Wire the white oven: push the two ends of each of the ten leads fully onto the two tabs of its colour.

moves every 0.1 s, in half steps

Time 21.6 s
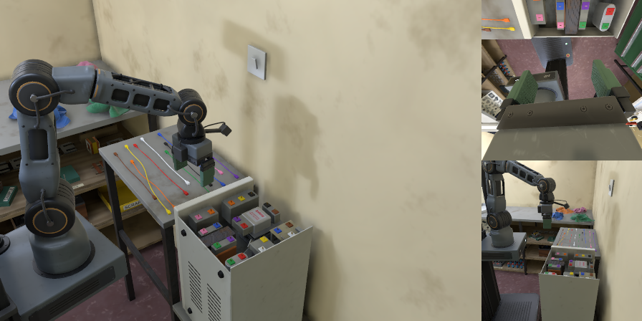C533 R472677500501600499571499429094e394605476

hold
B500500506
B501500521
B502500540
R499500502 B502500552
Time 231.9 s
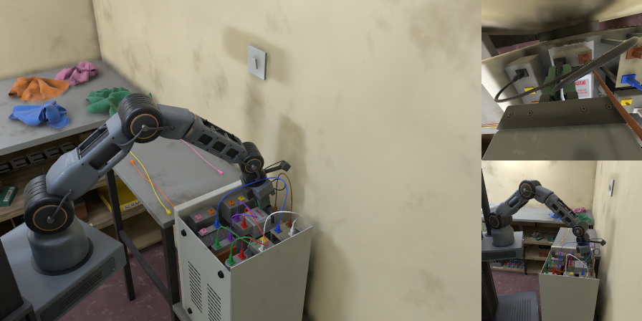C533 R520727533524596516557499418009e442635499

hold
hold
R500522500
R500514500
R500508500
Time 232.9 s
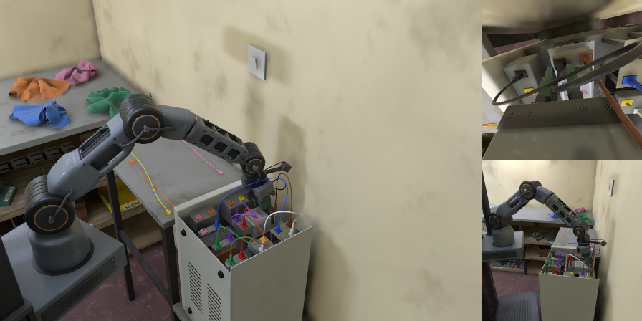C533 R520728533523596515557500418018e442635499

R500500500
R498494499
R490476493
R477458495
R453450517
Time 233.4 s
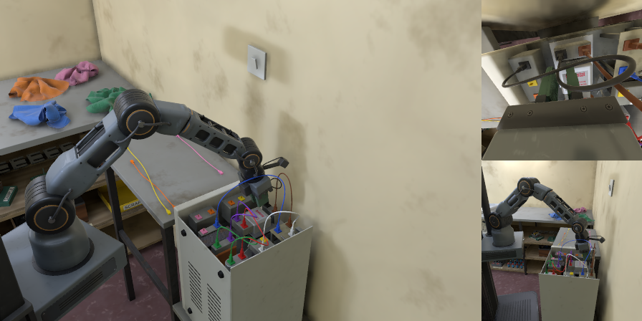C533 R517722532523596515557500418018e440631498

R429454549497498501500
R414460570488488497500
R406460570475474491516
R409454551463464488500
R416444526454458487500
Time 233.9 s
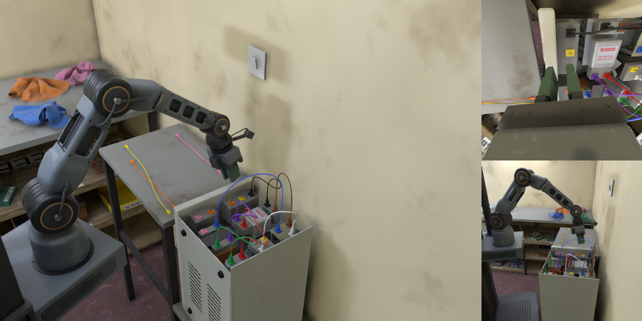C533 R494710547528596500571479433023e423620503

R420438505450454489500
R423436493447454494500
R422454487445456497500
R423482486444458502500
R421518486443460503500
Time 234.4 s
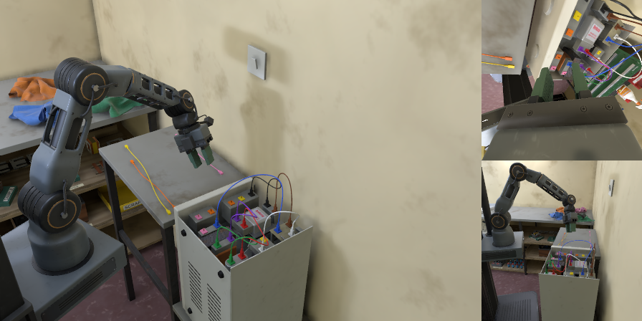C533 R474699545539587469587455483034e409614504

R421544486442460508500
R421562486442462512500
R421568486441466514500
R419572485440470516500
R422572487441472521500
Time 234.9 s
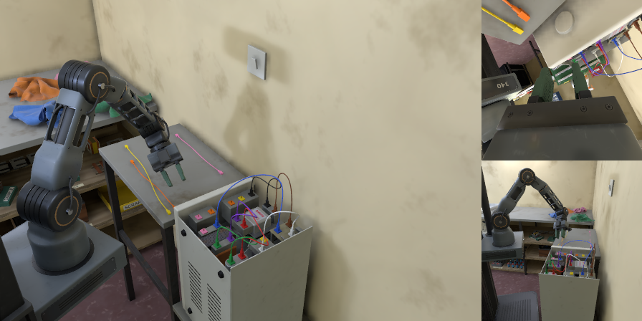C533 R452716542545566440589470534034e405620518

R445570486445476522500
R469568482451480520500
R491558485463486516500
R500544488475492512500
R504524493486496507500
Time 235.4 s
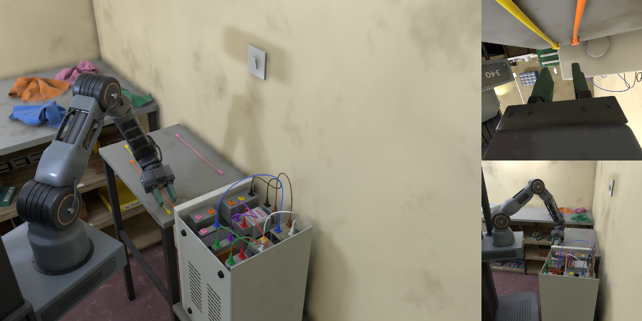C533 R447731539546549426585499552034e407635534

R502508497
hold
hold
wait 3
R502498501
hold
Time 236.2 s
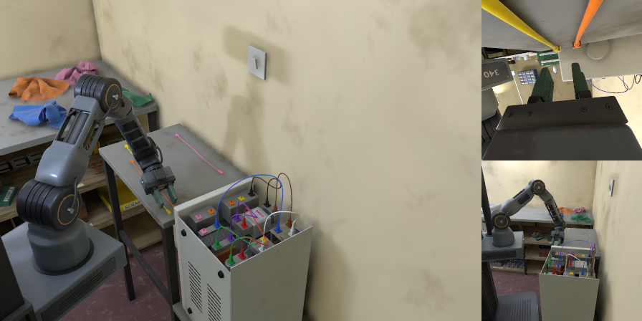C533 R447731539546548425585500552034e407636534

hold
hold
R500512500500500500484
R498524499
R498526499
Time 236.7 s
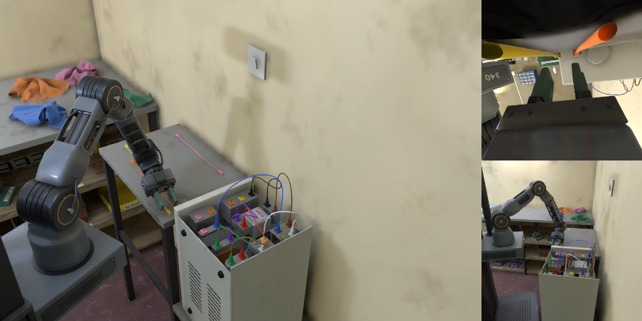C533 R447734539546548425585500552034e408637535

R500520500
R500516500
R500514500
hold
hold
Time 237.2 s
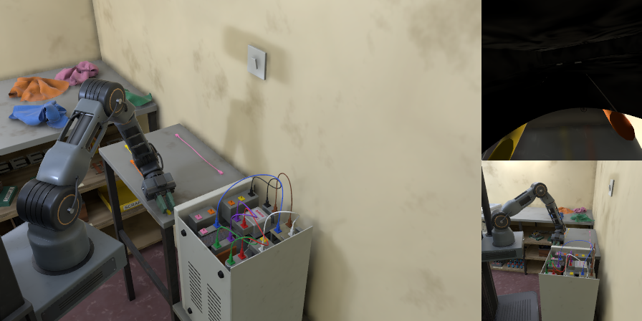C533 R447738539546548425585500552018e408640537

R500500500502498501482
hold
R500500500500500500500
hold
hold
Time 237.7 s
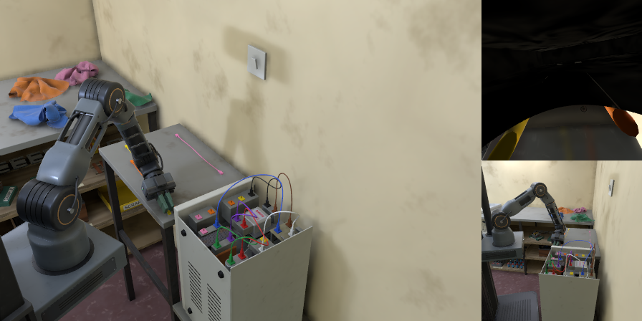C533 R447738539546549426585500553009e408640537

hold
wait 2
R503476499503500499500
R508456503508502495500
R525454509522506488500
R542466516538510479500
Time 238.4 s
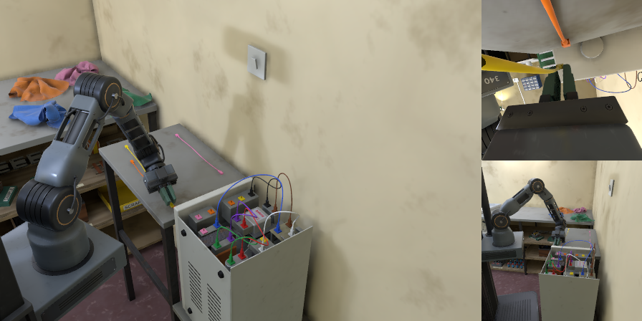C533 R450730540547554430586489550009e408634533

R556470520549514477500
R560470522554518476500
R558470524556520477500
R558470524555522478500
R558468524554524483500
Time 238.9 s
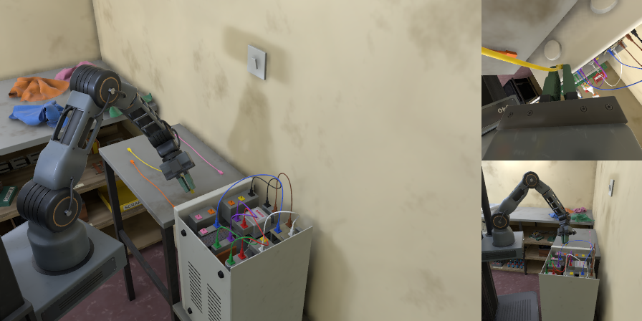C533 R466722546550573453586453519009e411624521

R560468525555524486500
R560468525555526488500
R558468524556528491500
R557472518555530496500
R559476512554530497500
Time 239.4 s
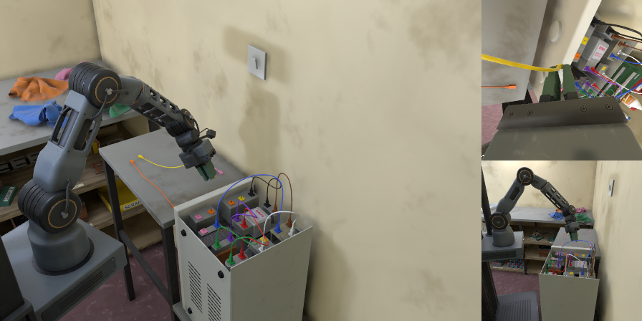C533 R481714551547586481581449471009e414619511

R562484497554532502500
R565492485554532505500
R564502475553534506500
R561510473551532510500
R552522475547530512500
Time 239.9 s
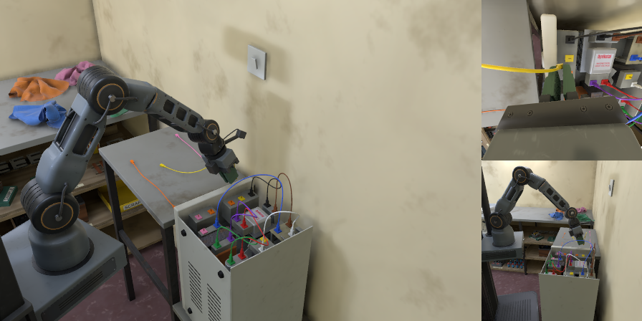C533 R498714546541591512568478430009e420618502

R543532478542528513500
R531532485533522512500
R523524491523516508500
R510512495
R503504499503504502500
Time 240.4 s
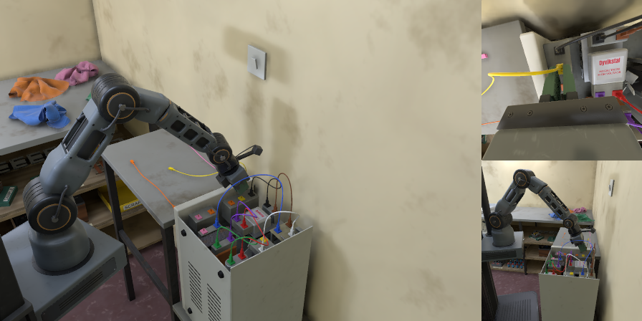C533 R504720543537589526557500418009e428622499

hold
R500500500500500500500
hold
hold
hold
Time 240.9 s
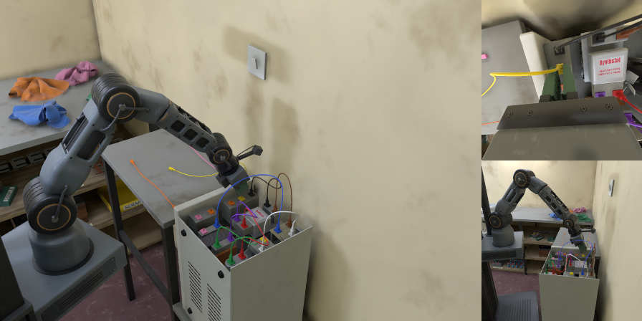C533 R504720543537589526557500418009e428622499

R491510496500500500507
R484520492
R484524492499500502500
R487520494
R493516496
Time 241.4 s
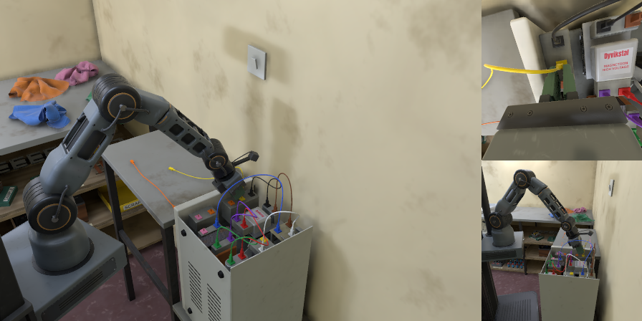C533 R501725542536590525557500418009e428622500

R497514498
R498510499
R498506499499500502500
R496502499491498513500
R492500497482498527500
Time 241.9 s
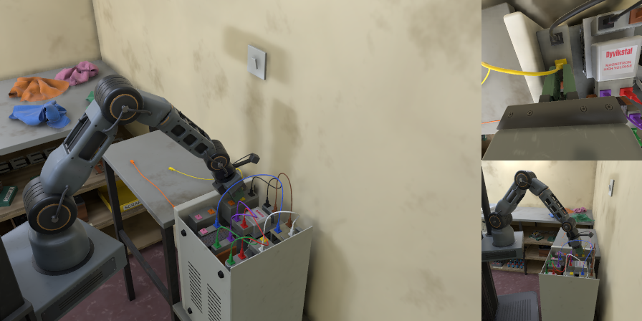C533 R501726541531593522558500418010e429623500

R491498496477500535500
R491498496478500533500
R494498498486500522507
hold
hold
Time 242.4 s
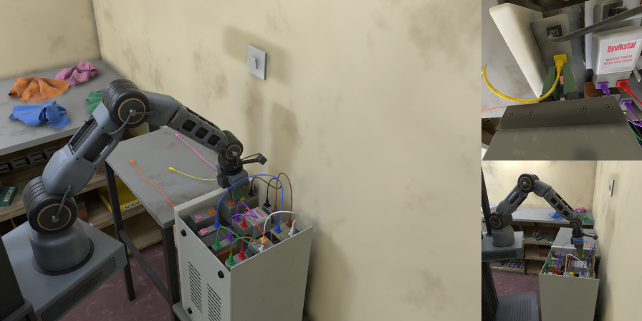C533 R500725540514599510557500418010e433627503

hold
hold
hold
R499502502499500502490
R501502503
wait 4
R497502501
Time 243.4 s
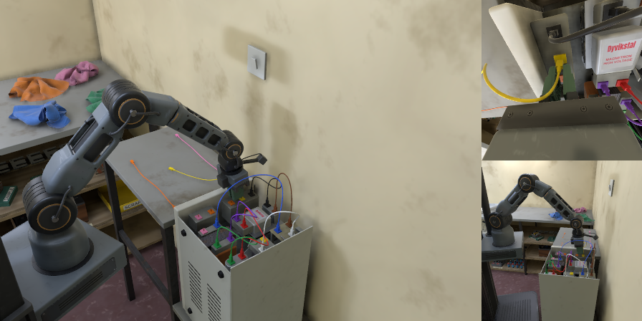C533 R500725540513599509557500418009e433627503

R496502499
R494502498
hold
hold
R497508501497498505500
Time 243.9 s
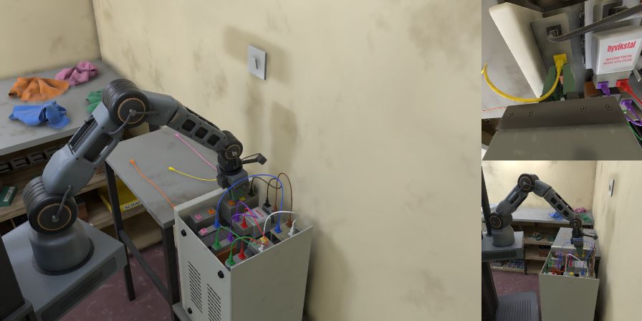C533 R500725540514599509557500418009e433627503

R499514502495498508500
R499518502494500513500
R499522502494500513500
R499528502
R499530502
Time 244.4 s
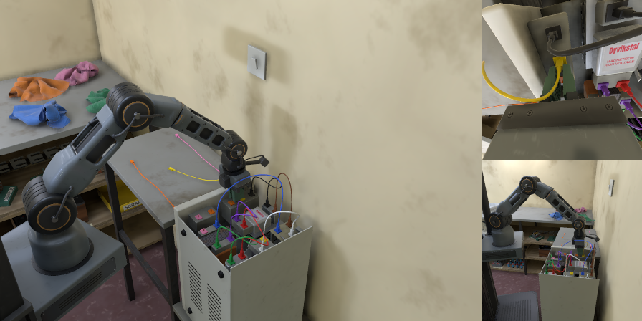C533 R500727540508600506557500418009e435630504

hold
hold
R496528502
hold
hold
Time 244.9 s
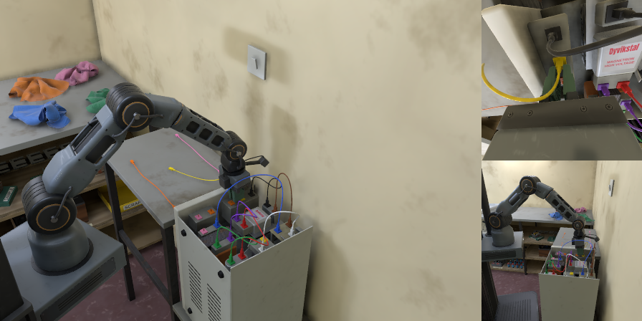C533 R500727541509599506557500418009e435630504

R497520501
R497514501
R497508501
R497502501498500503510
R497500501498500503509
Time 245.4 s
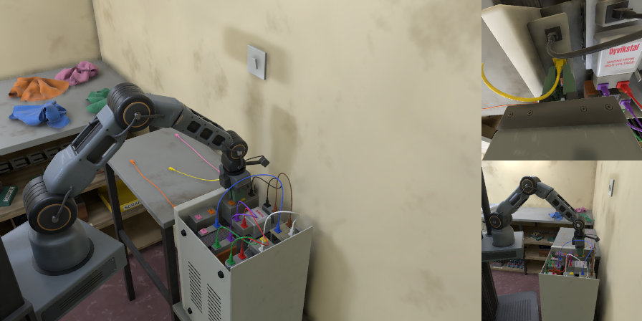C533 R500727541508600505557500418009e435630504

hold
hold
hold
hold
R499496497
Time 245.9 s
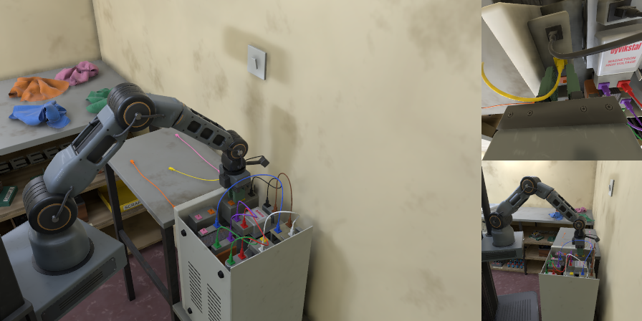C533 R500727541506600505557500418018e435630504

R489478491
R479454484502500501500
R477420485505508508500
R479394489511518517500
R479376499514530526500
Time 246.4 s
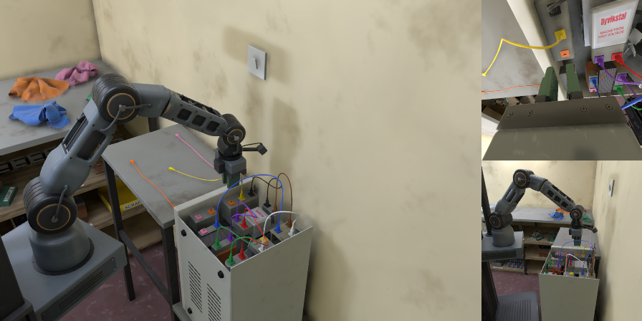C533 R495708537500600510549509414018e428622499

R473378516516538537520
R448416554516540541500
R420466589515540543500
R406506608510538543500
R407530609508536543500
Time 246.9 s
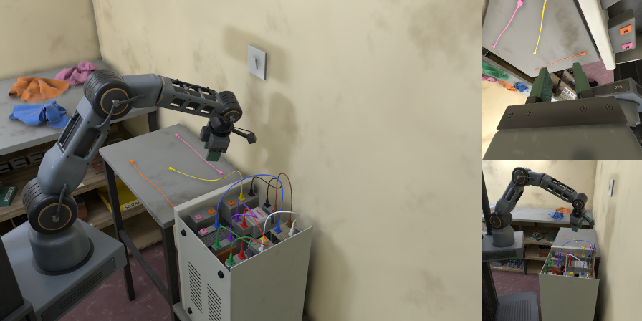C533 R477695556471592527509531405038e424620500

R409546606506534545500
R410556604505532544500
R412560602503530543500
R412560602500530543500
R413560601498528547500
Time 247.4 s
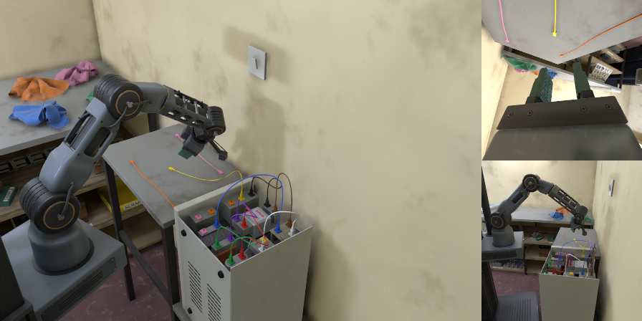C533 R454710583448575540471529409038e426628513

R414560599498526547500
R424566587498524544500
R438568569495520540500
R460564543496514531500
R477554521497510522500
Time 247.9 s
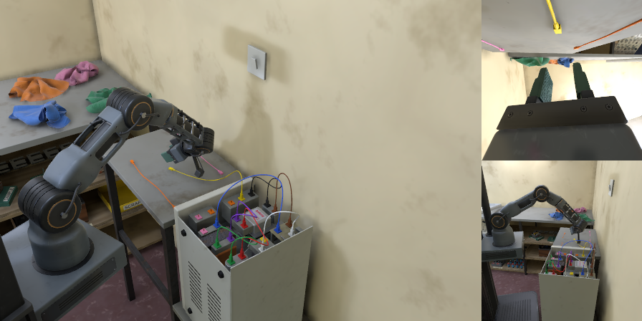C533 R439726601433556548449512415038e429643527

R491532506500506512500
hold
R500502500
hold
hold
hold
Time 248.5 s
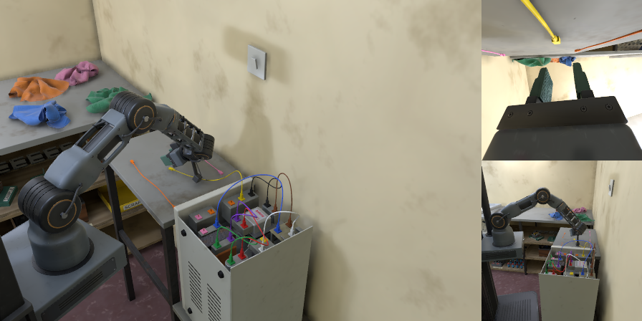C533 R438729601432554550447510416038e430646528

R502516501498500506480
R503532502497498512500
R505538503497498512500
R506532502497498508500
R503526499
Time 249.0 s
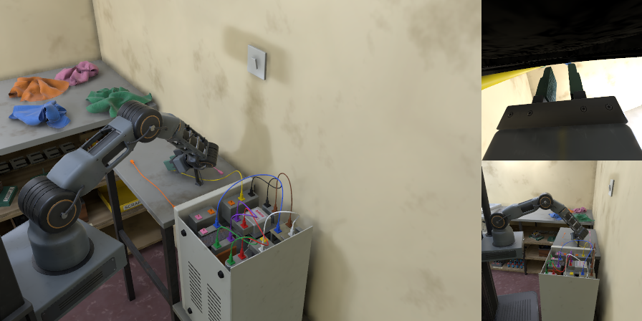C533 R439736601427550547448504415019e433654531

R500518500499500502500
R499510502
hold
R500502500
R500502500500500500482
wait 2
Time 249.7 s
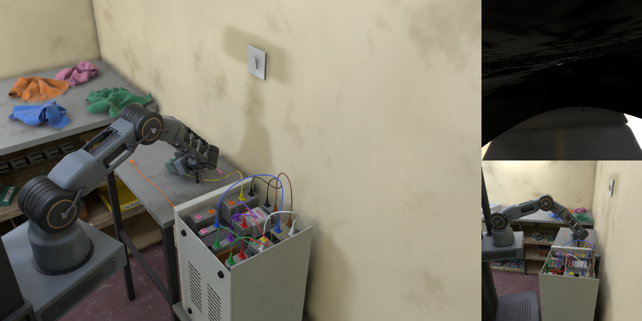C533 R439738601427549547448504415018e434657531

hold
hold
hold
hold
hold
R507480497
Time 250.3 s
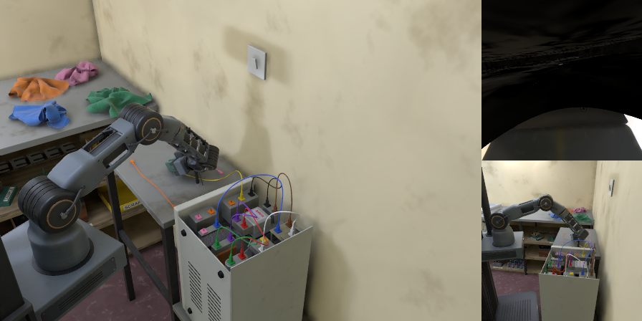C533 R439738601427549547448503415009e434657531

R515456491502500497500
R531438468504498486500
R544436443508496474500
R555438424510492463500
R561442413511488457500
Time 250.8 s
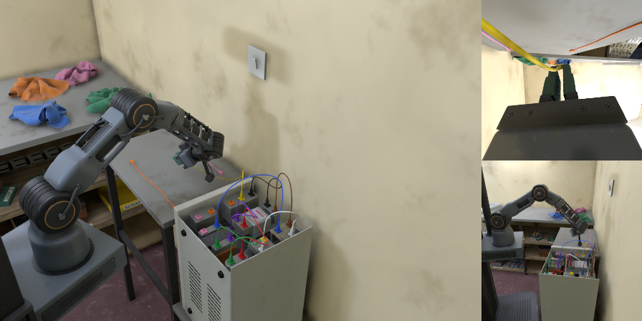C533 R450722588437560548453520414009e433641521

R564444410511486454500
R566448410509486453500
R569452406507484452500
R571456406506482451500
R575462403503482452500
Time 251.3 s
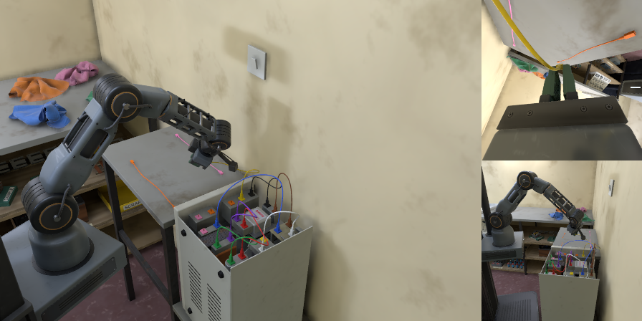C533 R468709564461579547479542412009e428624504

R575466403500482452500
R576470402500480452500
R578472403497478453500
R579472401495478453500
R579470401492478454500
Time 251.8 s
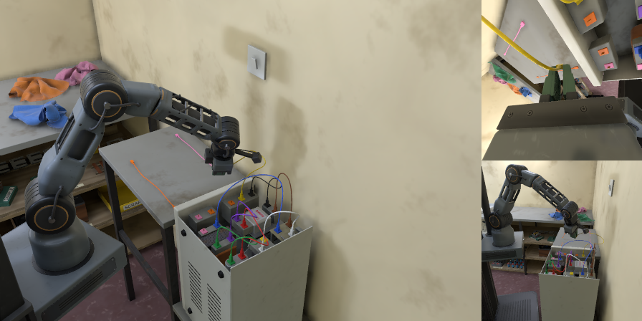C533 R488701538489591540514542410009e424617492

R579470401489478455500
R579470401489476455500
R579470401486476455500
R580470399484476456500
R580480399482476457500
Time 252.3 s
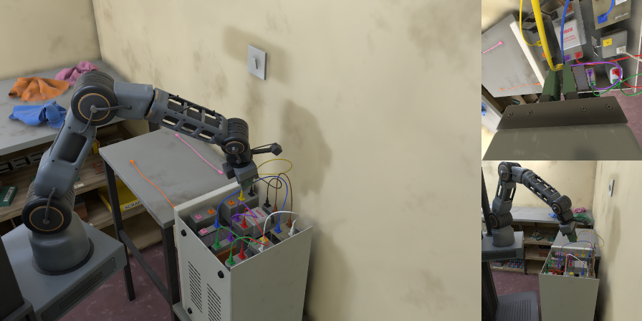C533 R508693511518594530546519413009e422614483

R577500404480478461500
R561544425484484470500
R540584450489490481500
R522606474
R509604489498498496500
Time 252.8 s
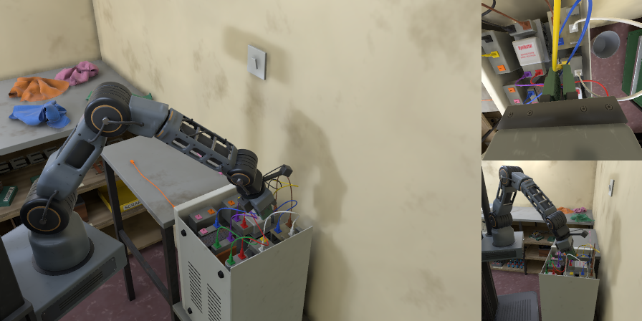C533 R519709497533591524557501418009e430619479

R502584497
R499558497
R498530499
R500512500
hold
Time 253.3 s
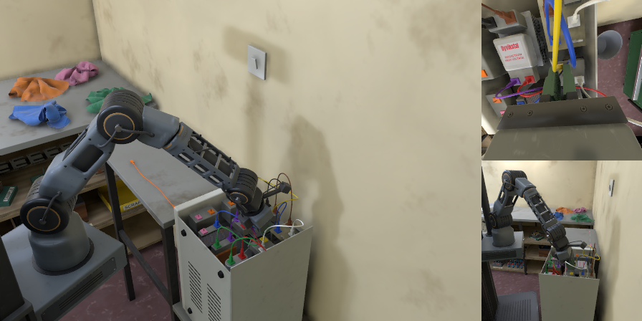C533 R520720496533591524558500418009e436624480

hold
hold
R493510496500502500507
R487520491501502498500
R485524490
R489520491
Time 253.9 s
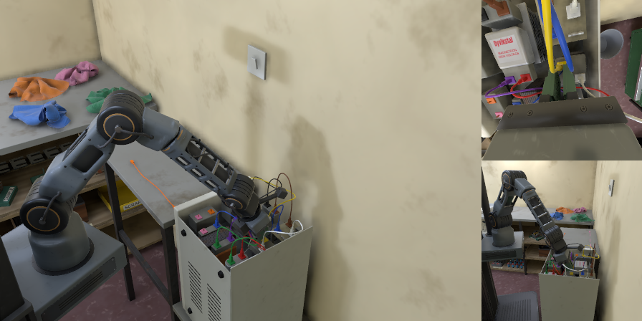C533 R517724495534591524557500418009e436624479

R496516495
R498514499
R499510502
R497506501499500502500
R496504499491498513500
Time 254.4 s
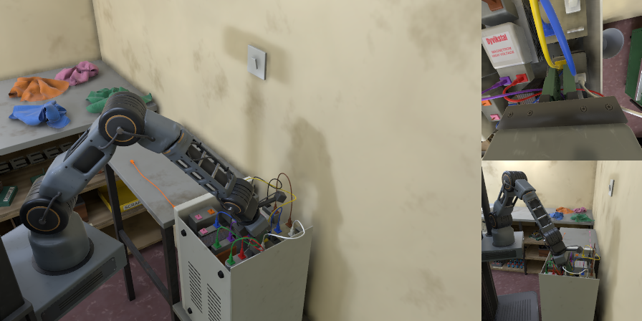C533 R517726494533591523557500418009e437625479

R492502497482498527500
R491500496477498535500
R491498496476500532500
R494500498484500521500
R497502498493500510500
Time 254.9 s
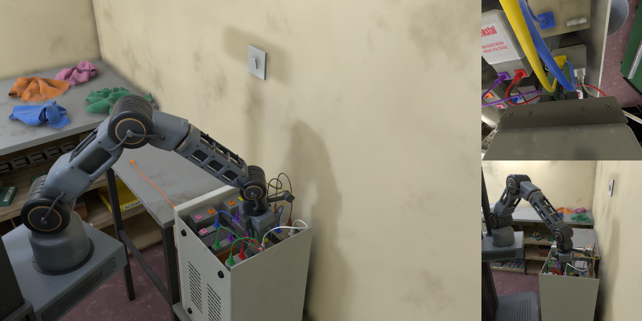C533 R516725494512599508557499418010e440628482

hold
hold
R497502501
R497502501499500502490
R501502503
R502502504
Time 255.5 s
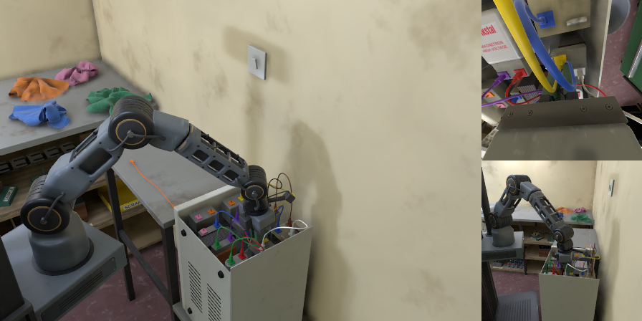C533 R516725493511599508557500418009e441629482

hold
hold
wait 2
R502508501499500502500
R502514501498500503500
R502520501497500505500
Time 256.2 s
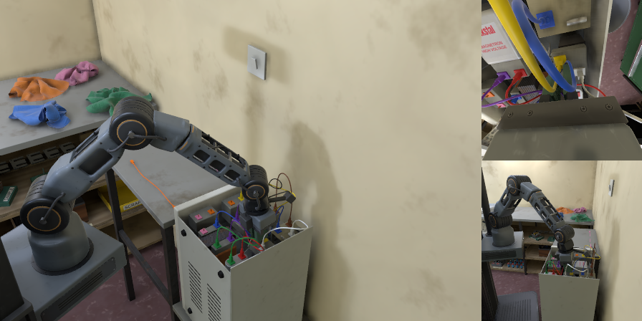C533 R516725493510599507557500418009e441629482

R501526503496500507500
R501530503
R501534503
R501528503
hold
hold
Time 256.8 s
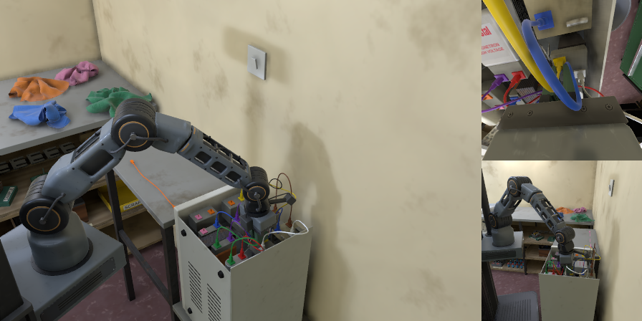C533 R516727493509599506557499418009e442630483

hold
R499520502
R499514502
R499506502
R499500502499500504510
R499500502499500504509
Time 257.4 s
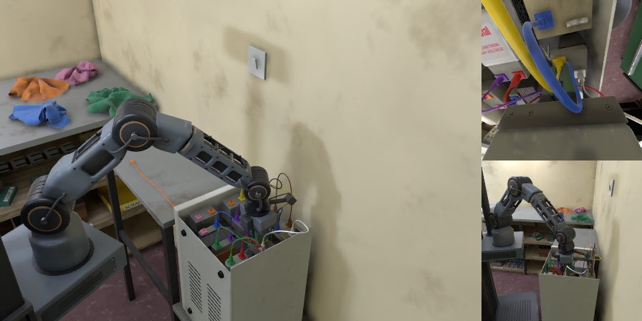C533 R516727493508600505557500418009e442630483

R499500502499500502500
hold
hold
hold
R499496497
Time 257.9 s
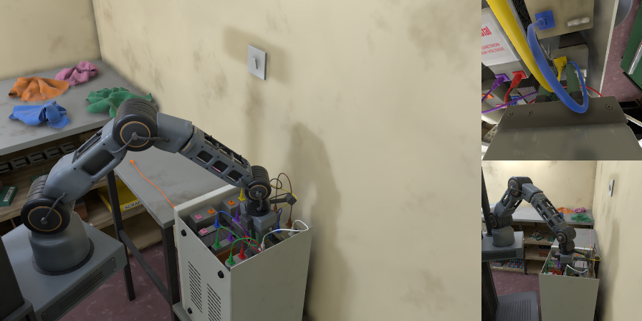C533 R516727494507600505557500418018e442630483

R496474495
R490448493
R490416493
R493390496500498500500
R497372498498494499500
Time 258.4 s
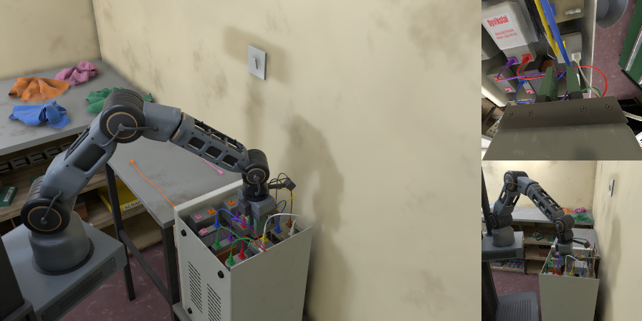C533 R514710492508600505557500418018e435623482

R497364498492490497500
R495362504484478492500
R486374515474464488500
R453416539467456488500
R423462567464454489500
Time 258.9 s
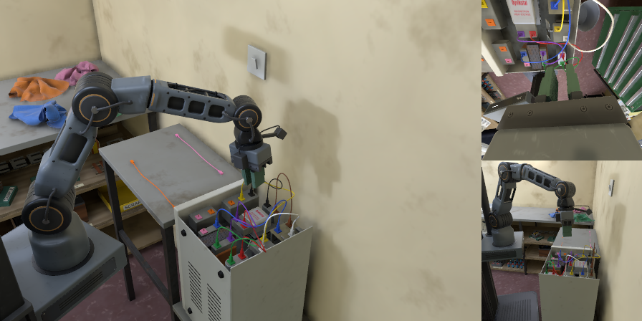C533 R509678496516598490574482436018e420613483

R403494582463454490500
R398508586464458493500
R398514586463460498500
R398516586462462499500
R398518586461462501500
